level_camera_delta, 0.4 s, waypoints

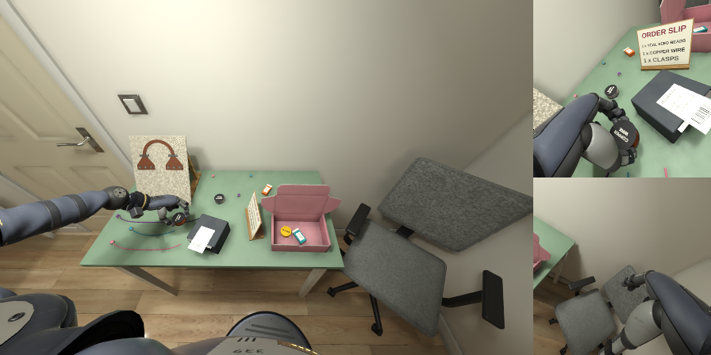R 526 188 130, 0 100 0, 14 0 99, 96, tips 15 -12 123, 23 106 124, 6 106 125, -10 40 67, -22 39 60. L -341 616 357, 19 97 -17, -64 -1 -77, 39, tips 15 -18 124, 24 -71 126, 7 -73 125, -10 -40 60, -21 -39 55. Base. Head 8 47. Camera 713, 0 73 68, 100 0 0

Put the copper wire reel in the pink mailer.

R499500500t500500500i500500500m500500500r500500500l500500500 L589458490497502498486t501486498i499508499m500508498r500499497l500499497 E499500
